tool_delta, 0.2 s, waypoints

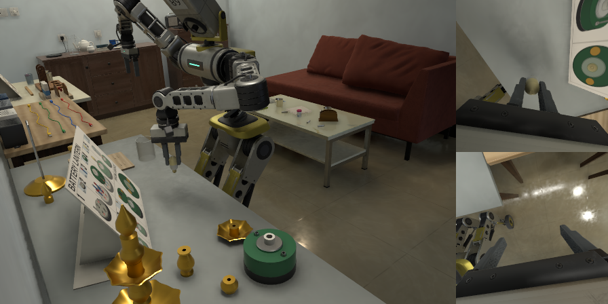R -498 339 1808, 0 100 0, -57 0 82, 110. L -209 493 1064, 0 100 0, -100 0 6, 26. Base. Camera 614, -2 41 91, 100 6 0

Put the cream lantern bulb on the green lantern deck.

R499500500500500500500 L499501500500500500474 B500500521
